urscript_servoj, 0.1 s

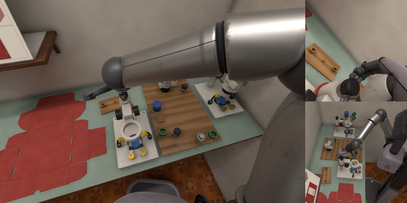R joints 145 5 61 110 -80 -47 81, 413 140 224, 0 0 -100, 94 34 -1, 30, tips 12 19 104, 20 61 105, 5 62 105, -8 36 47. Torso joints 725. Base. Camera 123 5 589, 59 5 -81, 8 -100 0
servoj([2.5315, 0.0863, 1.0648, 1.9136, -1.3923, -0.8238, 1.4121])
rq_move(160)
set_thumb([0.012, 0.019, 0.104])
set_index([0.020, 0.061, 0.105])
set_middle([0.005, 0.062, 0.105])
set_ring([-0.008, 0.036, 0.047])
set_torso([0.725])
set_base([0.000, 0.000, 0.0000])

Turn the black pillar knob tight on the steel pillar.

servoj([2.2966, 0.3017, 1.1779, 1.9007, -1.3222, -0.6998, 0.6468])
rq_move(139)
set_thumb([0.012, 0.015, 0.104])
set_index([0.020, 0.064, 0.105])
set_middle([0.005, 0.064, 0.105])
set_ring([-0.008, 0.035, 0.051])
